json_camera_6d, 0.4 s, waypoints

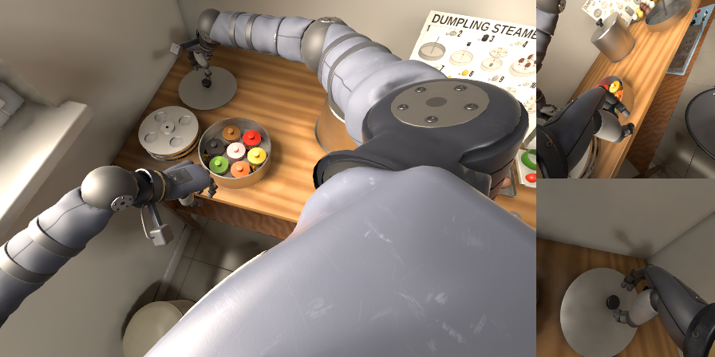R -216 -357 805, 0 42 91, -64 -70 32, 44, tips 15 17 124, 23 76 125, 6 77 125, -10 40 66, -21 39 59. L -150 46 571, 0 41 91, -76 59 -27, 6, tips 15 -32 124, 16 -62 126, 6 -44 70, -10 -40 64, -22 -39 58. Base. Head -45 65. Camera 1519, 0 -42 -91
{"right": {"position": [-0.216, -0.357, 0.805], "rotation": [-0.771, 0.577, -0.270, -0.637, -0.700, 0.323], "gripper": 0.044, "thumb": [0.015, 0.017, 0.124], "index": [0.023, 0.076, 0.125], "middle": [0.006, 0.077, 0.125], "ring": [-0.010, 0.040, 0.066], "little": [-0.021, 0.039, 0.059]}, "left": {"position": [-0.150, 0.046, 0.571], "rotation": [0.646, 0.695, -0.315, -0.763, 0.589, -0.265], "gripper": 0.006, "thumb": [0.015, -0.032, 0.124], "index": [0.016, -0.062, 0.126], "middle": [0.006, -0.044, 0.070], "ring": [-0.010, -0.040, 0.064], "little": [-0.022, -0.039, 0.058]}, "base": [0.000, 0.000, 0.000], "head": [-0.787, 1.135]}

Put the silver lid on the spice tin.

{"right": {"position": [-0.216, -0.357, 0.804], "rotation": [-0.771, 0.577, -0.270, -0.637, -0.700, 0.323], "gripper": 0.047, "thumb": [0.014, 0.016, 0.124], "index": [0.023, 0.078, 0.125], "middle": [0.006, 0.077, 0.125], "ring": [-0.010, 0.040, 0.066], "little": [-0.021, 0.039, 0.060]}, "left": {"position": [-0.205, 0.092, 0.539], "rotation": [0.639, 0.697, -0.325, -0.769, 0.581, -0.267], "gripper": 0.006, "thumb": [0.015, -0.033, 0.124], "index": [0.015, -0.061, 0.125], "middle": [0.007, -0.044, 0.073], "ring": [-0.010, -0.040, 0.066], "little": [-0.021, -0.039, 0.059]}, "base": [0.000, 0.000, 0.000], "head": [-0.784, 1.135]}
